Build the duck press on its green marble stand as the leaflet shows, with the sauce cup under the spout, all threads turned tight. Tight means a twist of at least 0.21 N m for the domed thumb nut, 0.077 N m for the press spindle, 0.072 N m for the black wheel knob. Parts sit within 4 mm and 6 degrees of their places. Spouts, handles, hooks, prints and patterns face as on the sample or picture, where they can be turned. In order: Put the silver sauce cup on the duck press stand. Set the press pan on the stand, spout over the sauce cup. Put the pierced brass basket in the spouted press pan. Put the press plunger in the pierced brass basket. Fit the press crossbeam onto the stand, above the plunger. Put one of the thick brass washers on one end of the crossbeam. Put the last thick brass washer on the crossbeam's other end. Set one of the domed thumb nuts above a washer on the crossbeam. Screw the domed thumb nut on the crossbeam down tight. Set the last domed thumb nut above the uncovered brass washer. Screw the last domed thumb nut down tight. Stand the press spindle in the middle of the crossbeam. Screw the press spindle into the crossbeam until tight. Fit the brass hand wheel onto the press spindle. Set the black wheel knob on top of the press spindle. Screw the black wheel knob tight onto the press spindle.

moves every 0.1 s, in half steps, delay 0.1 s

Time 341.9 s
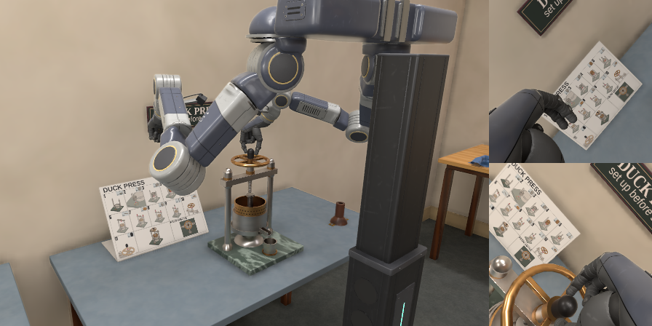C516 R512582587501600500413501549018t515524624i515570626m507544569r490540562l478540555e608556577 L446569531500600501537501407054t515488624i524418625m506419625r490460566l479461559e471555440

R502500501500402502500m500500502r500500502
R502498500500402502500m500500502r500500502
R502498500500402500500m500500503r500500502l500500502
R502498500500402500500
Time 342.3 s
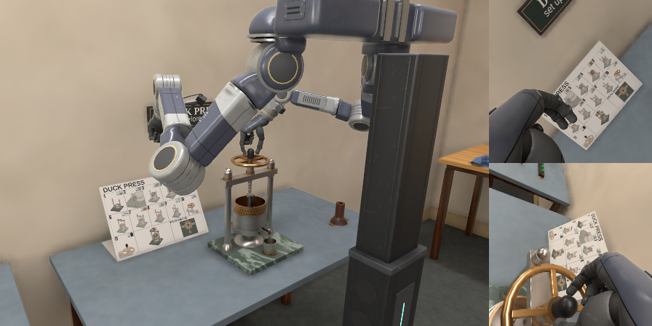C516 R512583588500600500401500486018t515524624i515571626m507544572r490540564l478540557e613547583 L446570531500600501537501407054t515488624i524418625m506419625r490460566l479461559e471555440

R502498500498400500500
R500496498499398502500l501500501
R500496498500398502500e406450520
R501498498502398501500
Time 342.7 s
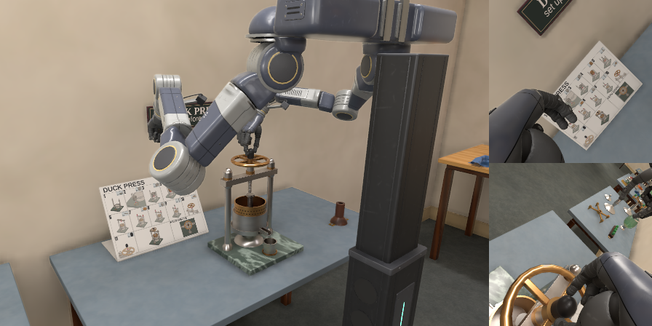C516 R512582588500600500446500416018t515524624i515571626m507544574r490541566l478540559e598539589 L446570531500600501537501407054t515488624i524418625m506419625r490460566l479461559e471555440

R501500498500398500500l500499501
R501498498500412500500
R503498497502432500500l500500501e429462487
R506500499502458500500
